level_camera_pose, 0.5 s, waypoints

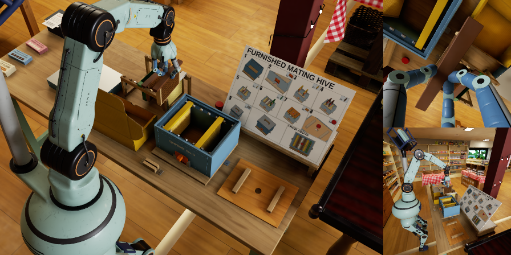R -93 1005 1070, 2 100 -1, -85 3 52, 13, tips 0 -26 147, 5 7 144, -6 7 144. Base. Camera 1284, 0 78 63, 100 0 0
R477751517502600499415503552013t500500500i500500500m500500500 B500500500

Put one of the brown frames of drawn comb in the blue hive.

R493753493504600496416505553000t500519492i487488489m514489490
